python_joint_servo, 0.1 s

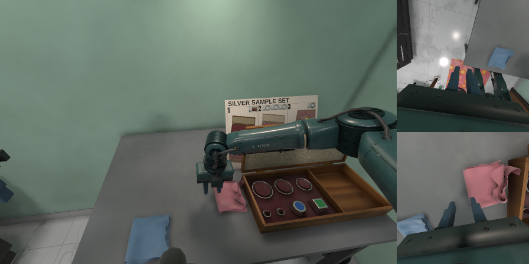R joints 85 30 -107 100 -98 71 73, 435 -104 67, 0 1 -100, -3 -100 -1, 35. L joints 108 82 -91 123 -78 103 -137, 339 350 282, -1 0 -100, 1 -100 0, 16. Torso joints 426. Base. Head -8 37. Camera 115 -12 568, 79 -11 -61, -13 -99 0
right.servo_j([1.485, 0.527, -1.866, 1.744, -1.709, 1.246, 1.281])
right.gripper.move(0.035)
left.servo_j([1.884, 1.423, -1.589, 2.143, -1.363, 1.795, -2.392])
left.gripper.move(0.016)
torso.move(0.426)
base.move(0.000, 0.000, 0.000)
head.move(-0.133, 0.650)

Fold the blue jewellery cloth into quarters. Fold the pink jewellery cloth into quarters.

right.servo_j([1.476, 0.535, -1.871, 1.741, -1.717, 1.237, 1.272])
left.servo_j([1.883, 1.420, -1.589, 2.144, -1.365, 1.795, -2.388])
